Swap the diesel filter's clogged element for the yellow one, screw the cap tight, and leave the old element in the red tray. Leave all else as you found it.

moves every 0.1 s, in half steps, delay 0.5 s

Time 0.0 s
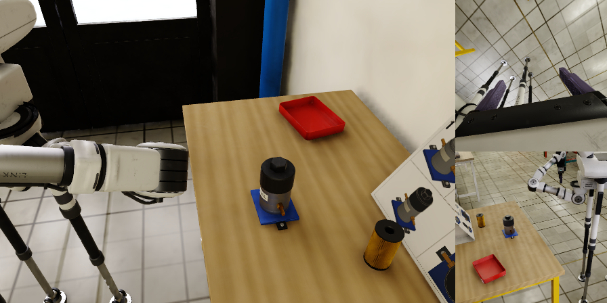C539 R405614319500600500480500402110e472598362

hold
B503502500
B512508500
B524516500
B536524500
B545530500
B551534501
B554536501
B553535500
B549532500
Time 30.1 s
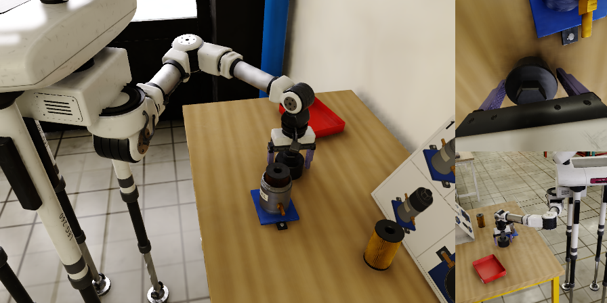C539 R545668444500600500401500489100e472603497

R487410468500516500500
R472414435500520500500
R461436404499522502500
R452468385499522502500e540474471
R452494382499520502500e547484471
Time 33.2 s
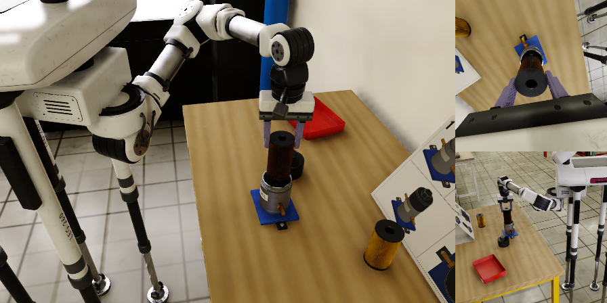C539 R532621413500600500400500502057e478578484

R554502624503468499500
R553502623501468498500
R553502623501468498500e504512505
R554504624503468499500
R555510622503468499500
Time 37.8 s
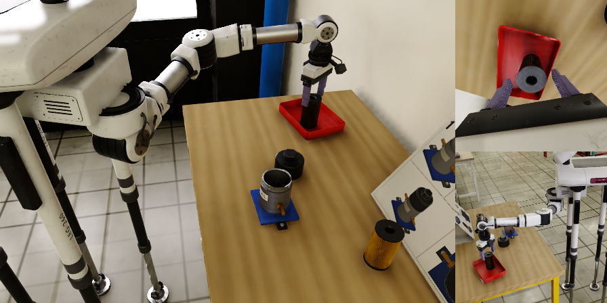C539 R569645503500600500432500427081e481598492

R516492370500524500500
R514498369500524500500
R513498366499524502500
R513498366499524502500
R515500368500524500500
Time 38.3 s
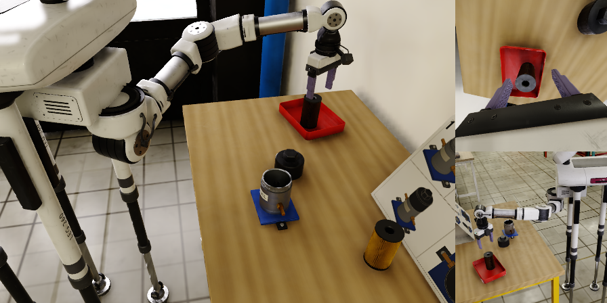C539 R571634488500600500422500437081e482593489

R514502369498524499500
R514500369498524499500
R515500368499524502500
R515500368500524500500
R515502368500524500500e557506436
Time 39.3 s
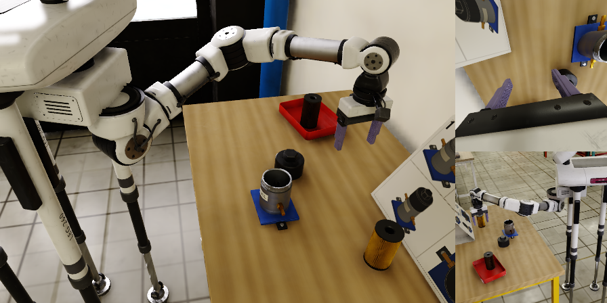C539 R580633418500600501403500477081e506590467

R514512381498522499500
R511514403498518499500
R509516430498512499500
R505518458500508500500
R503518481
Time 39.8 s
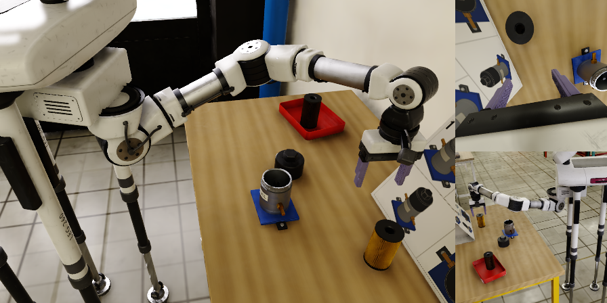C539 R584634384500600500400500498081e519591445

R502516494
R499512497
hold
R499502502
hold
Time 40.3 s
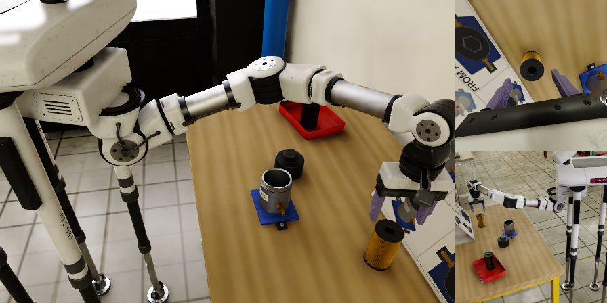C539 R586639368499600500400499509081e524594432

hold
R497512501
R496526500
R496542502
R496548502
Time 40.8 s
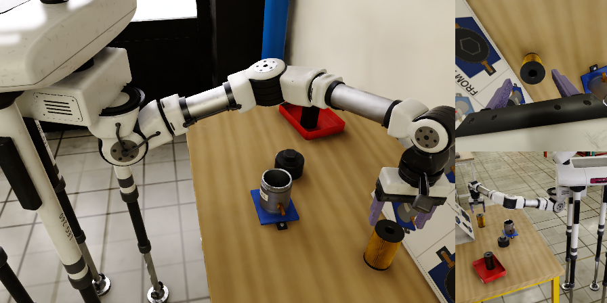C539 R586640368500600500400500509081e524594433

R499540502
R498526499
R500512500
hold
R500500500
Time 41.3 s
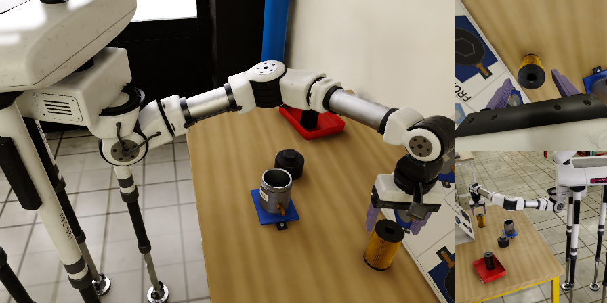C539 R585646368500600500400500509081e524596434

R500500500500500500464
hold
R500500500
hold
hold
hold
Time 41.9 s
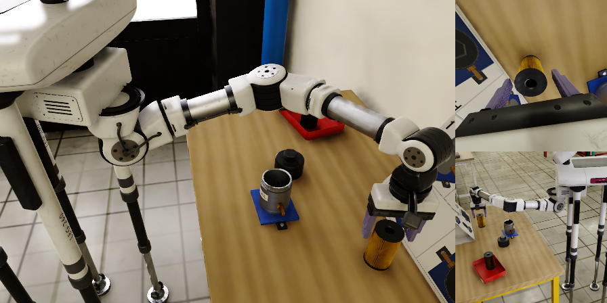C539 R585651368500600500400500509081e525599435

hold
hold
R500488500500502500500
R500470500
R499444502500502500500
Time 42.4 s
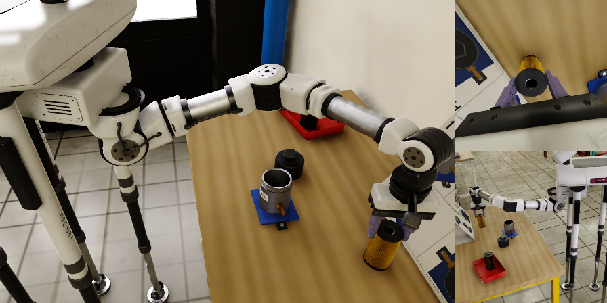C539 R585651368500600500400500509057e525599435

R495422504500504500500
R485398512501506498500
R471382524500506500500e479450515
R446390541500506500500
R423416558500508500500
R405454575500508500500
R395482585501506503500
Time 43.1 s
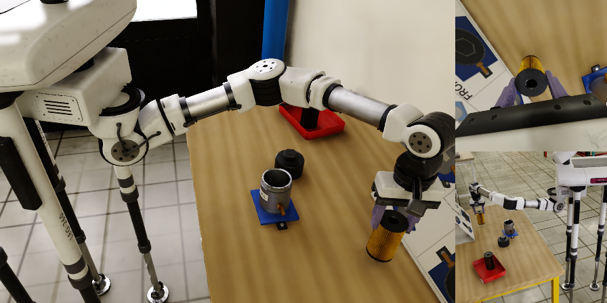C539 R584639369500600500401500511057e523592434

R391498587501506503500
R389502586501508503500e429506609
R390506584501508503500e426516602
R396510583501506503500e421518595
R410514571501506503500e429520578
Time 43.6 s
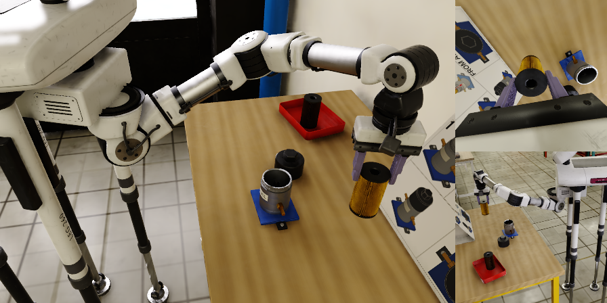C539 R566618382501600500402501517057e511582454

R430516555e443522561
R454520535
R474520519499502502500
R487518509
R496512502
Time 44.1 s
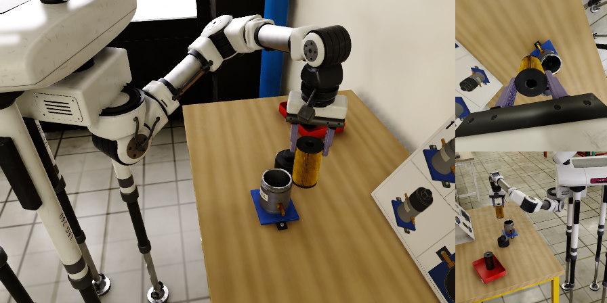C539 R539619403501600500403501523057e492585479

R500508500
hold
hold
hold
R500510500
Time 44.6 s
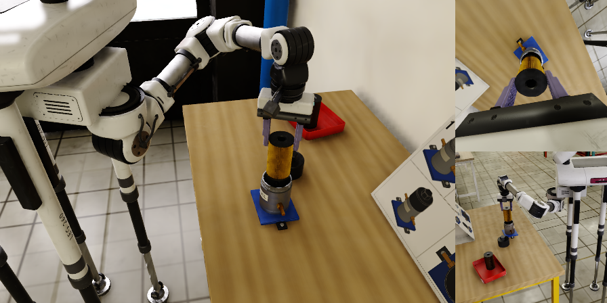C539 R530623410500600500403500525057e486589485

R500522500
R500534500
R501542498
R500554500
R502564501
R501566503e502538511
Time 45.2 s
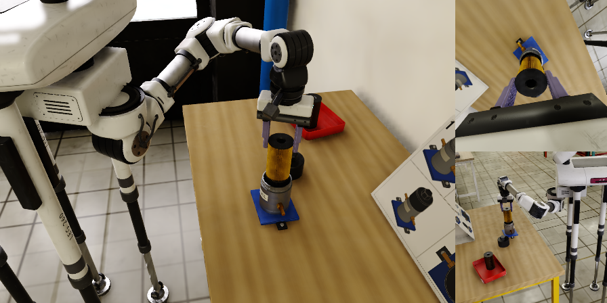C539 R530625410500600500403500525057e487590485

R501560503
R501544503
R502526501
R502512501
hold
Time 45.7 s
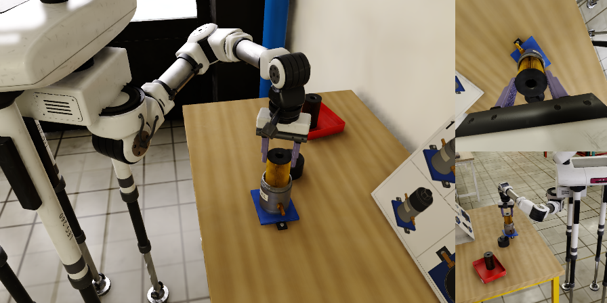C539 R531638410500600500403500525057e487596487

hold
R501504503501500498525
hold
hold
hold
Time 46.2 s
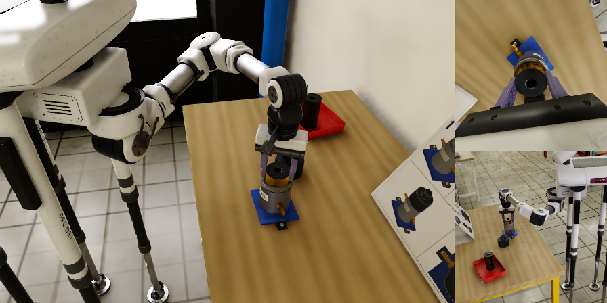C539 R531646410500600500403500525057e487600488

hold
hold
hold
R500500500
hold
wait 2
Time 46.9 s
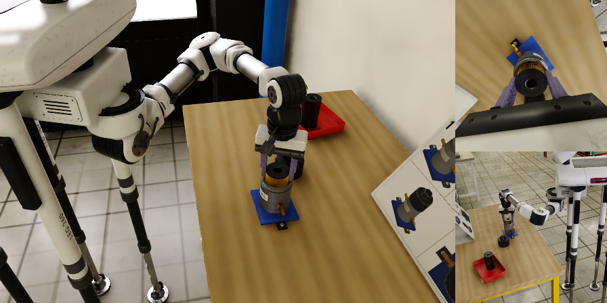C539 R531646410500600500403500525060e487600488

hold
R500482500500496500523
R500462500500492500500
R501454503500492500500
R505458510500490500500
R518462542500486500500
R532468577500480500500
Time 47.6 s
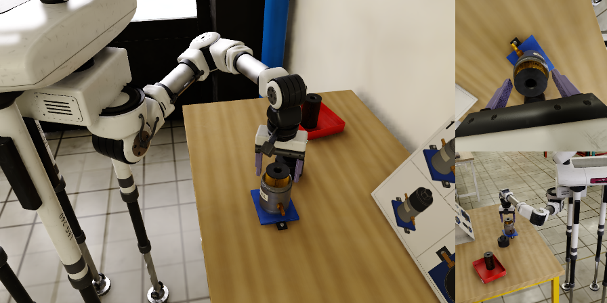C539 R531646410500600500403500525082e487599488

R544482606500476500500e441482526
R551496617500474500500e440480524
R547520613500476500500e453502522
R539544596500478500500e470524521
R527562562500480500500e485532516
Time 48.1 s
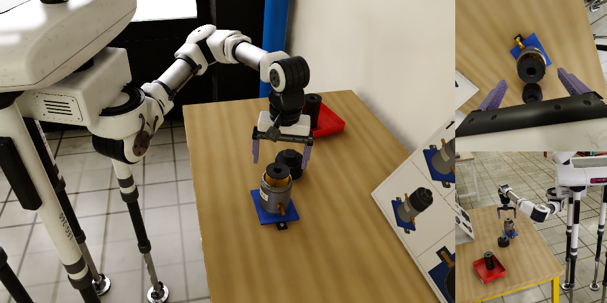C539 R533636415500600500401500515105e482594490

R514564530503484499500e493528512
R504552509501490498500
R501536503500494500500
R500520500
R499512497
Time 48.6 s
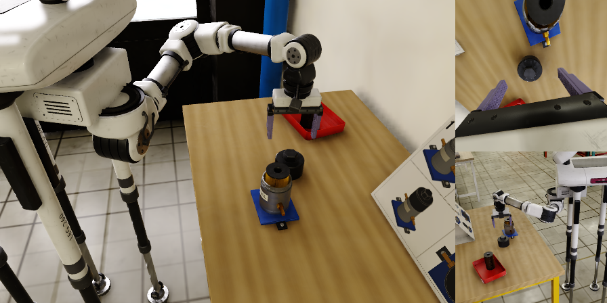C539 R543638440500600499400500496105e472594494

R498506499
hold
R500500500
hold
R500502500500500500495
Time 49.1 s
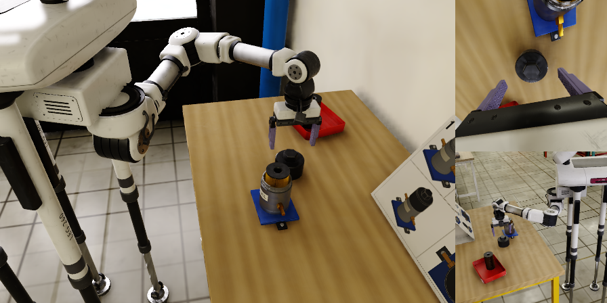C539 R545650444500600500401500487105e471600496

R500512500
R500528500
R501548498
R499564497
R499566497
R498560499
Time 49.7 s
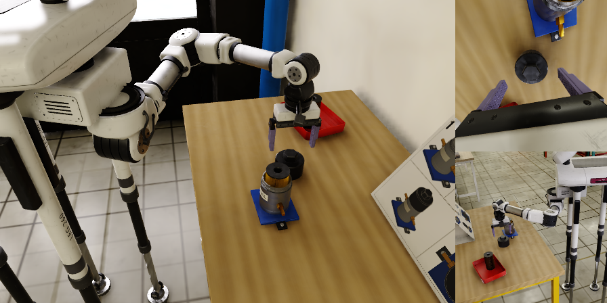C539 R545651444500600500401500487104e471600496

R500544500
R500528500
R500512500
R500506500
hold
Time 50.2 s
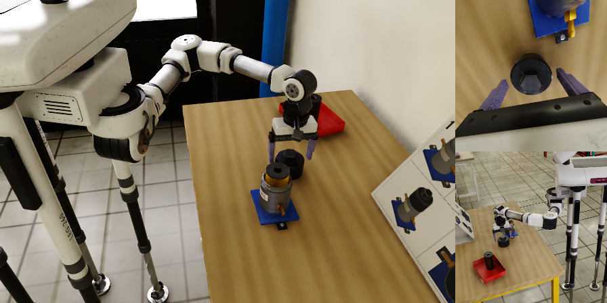C539 R545664444500600500401500487100e472607497

R500500500500500500469
hold
hold
hold
hold
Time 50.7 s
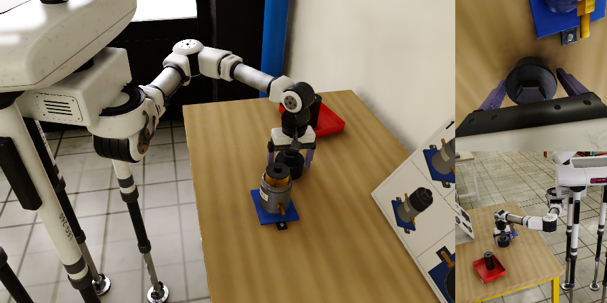C539 R545670444500600500401500487100e472609498

hold
hold
hold
R500488500500502500500
R500474500500504500500
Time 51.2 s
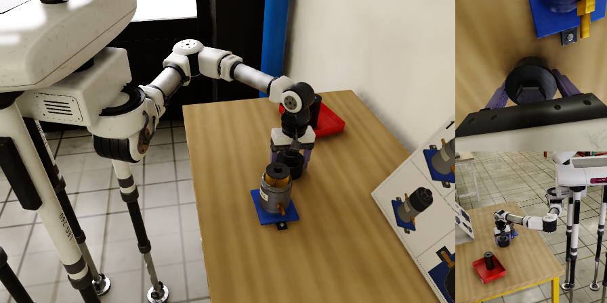C539 R545670444500600500401500487083e472609498

R500452500500508500500
R499430497500510500500e502470494
R498402492500514500500e500460493
R493384484500518500500e503452488
R486380470502520501500e509444482
R479388451502522501500
R469414426500522500500
R460444406500520500500
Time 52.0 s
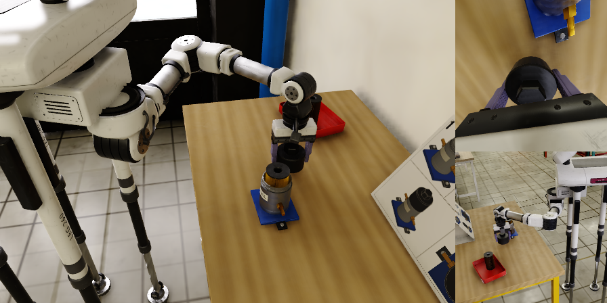C539 R544658444500600500400500493082e472602497

R454476393500518500500
R456498394499518502500
R465518417499516502500e540500478
R477532443499512502500
R488544471
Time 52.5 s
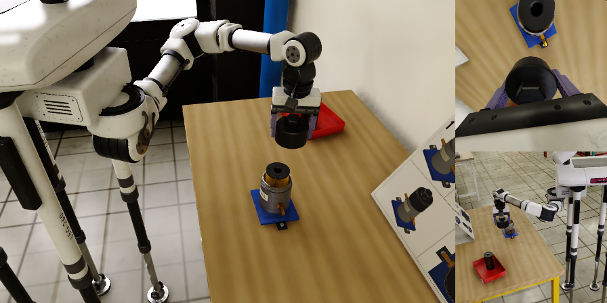C539 R539632431500600500401500512082e476589491

R496550491498502499500
R500550500
R500546500
R500536500
R500526500
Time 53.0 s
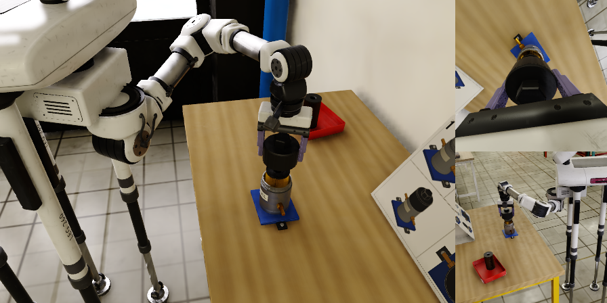C539 R531634410500600500403500525082e484588486

hold
R500504500
hold
hold
R500504500500548500500
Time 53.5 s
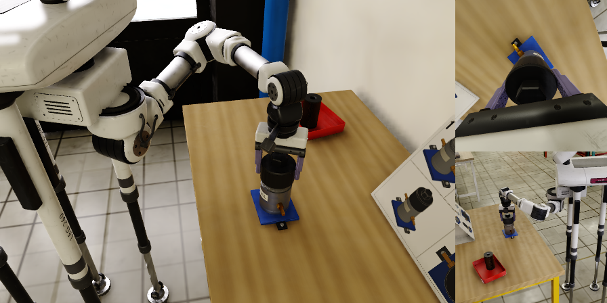C539 R531646410500600500403500525082e485593487

R502504501500596500500e516544505
R502504501500622500500
R500504500501624498500
R500504500501626498500e511532502
R500504500499624497500e502512501
R500504500499624497500
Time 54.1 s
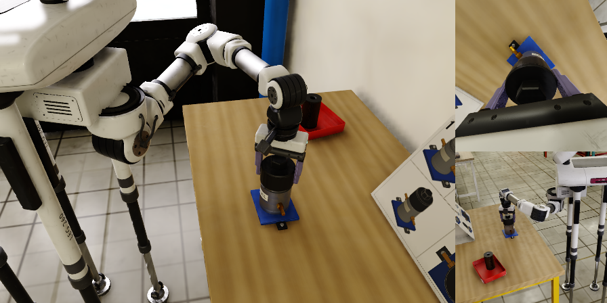C539 R531646409500600500416500554083e486596488

R500504500499624497500e497500501
R500504500498626499500e500506500
R500504500498626499500e494492501
R500504500498624499500e496500502
R500504500498624499500e497498501
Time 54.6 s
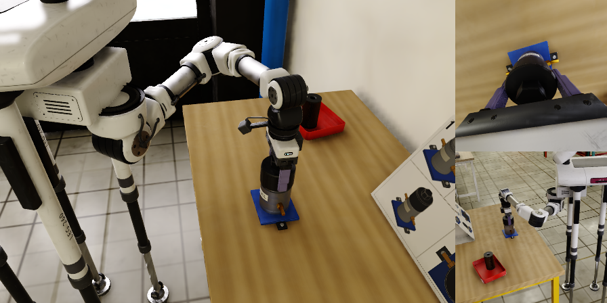C539 R531646409500600500497500600083e489603488

R499504502498624499500e497502501
R499504502498624499500
R499504502499624497500e497502501
R499504502499626497500
R499504502499626497500e494494501
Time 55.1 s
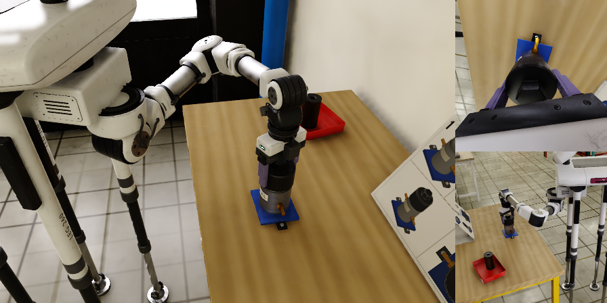C539 R531646409500600500592500539083e489602488

R501504503499624497500e496502502
R502504501499624497500e496500502
R502504501499624497500e495500504
R502504501498624499500
R502504501498616499510e495500504
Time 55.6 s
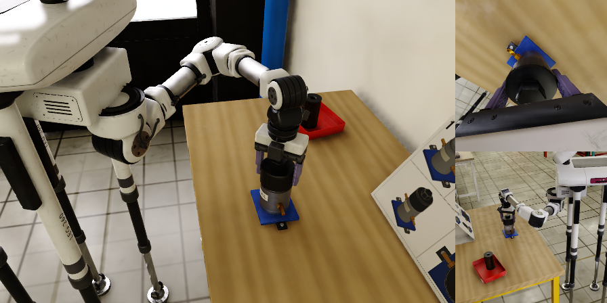C539 R531647409499600500577501436082e489603488

R502504501498578499509e490488505
hold
hold
R500500500498492499500
R500498500498452499500
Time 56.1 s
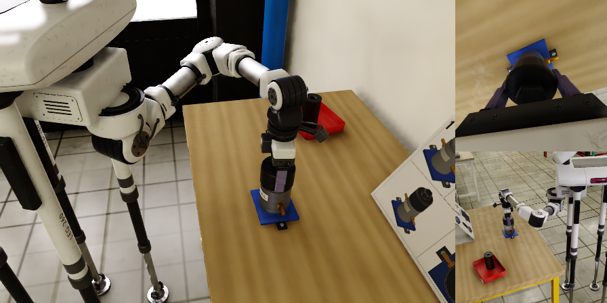C539 R530647409499600501481501402083e489603488

R500498500500408500500
R500498500500382500500
R500498500500378500500
R500498500499378502500
R500498500499376502500e489474498
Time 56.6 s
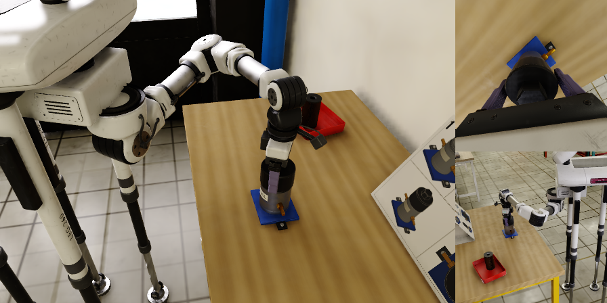C539 R531647410500600500480500402091e488600488

R500498500500376500500e492480497
R500500500500378500500e499502502
R500500500500378500500e497496501
R500500500499376502500e502506501
R500500500500376500500e499500502
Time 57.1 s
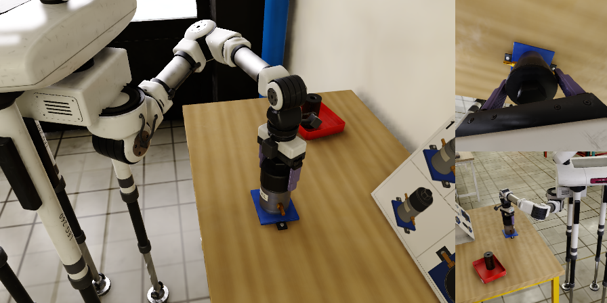C539 R531647410500600500576500435092e484590487

R500500500500378500500e503510502
R500500500500378500500e498496499
R500500500499378502500e502504501
R500500500500376500500e497494501
R501500498500376500500e502504501
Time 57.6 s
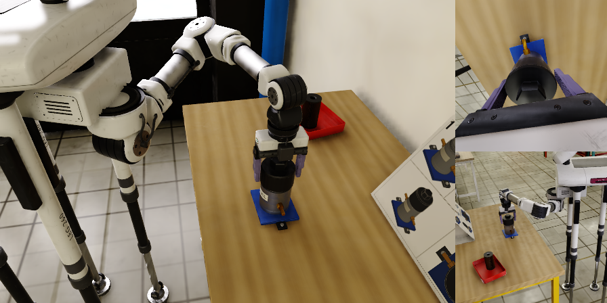C539 R531647410500600500596500527092e484589487

R500500500500376500500e497494498
R500500500499378502500e499502502
R500500500500378500500e498494499
R500500500500378500500e502504501
R500500500500376500500e502504501
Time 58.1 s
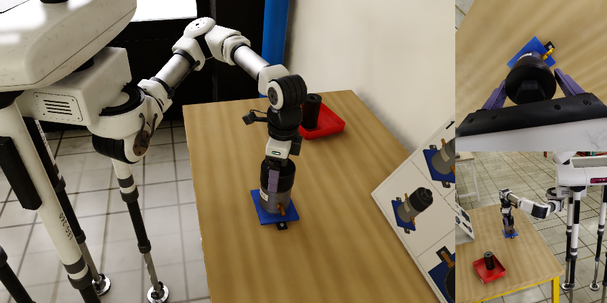C539 R531647410500600500521500598092e484590487

R500500500499384502477e503510502
R500500500499426502500
R500500500500470500500
R500500500
hold
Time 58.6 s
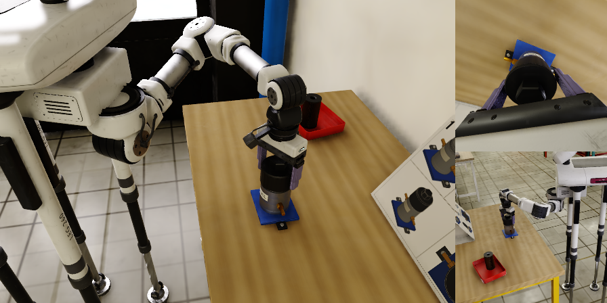C539 R531647410500600500417500556092e484590487

hold
R500500500500508500500
R500500500500548500500
R500500500501594498500
R500500500501618498500e520552506
R500500500501622498500
